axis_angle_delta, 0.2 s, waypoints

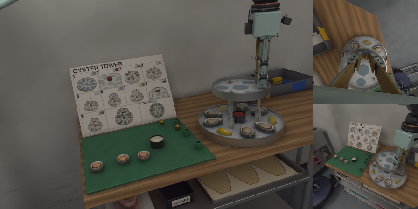R 1019 356 197, 1 0 -100, -48 -88 -1, 32. Base. Camera 400 -396 505, 25 89 -38, 95 -31 -9

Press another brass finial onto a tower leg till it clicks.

position: 0.0 0.0 0.0
base: 0.0 0.0 0.0
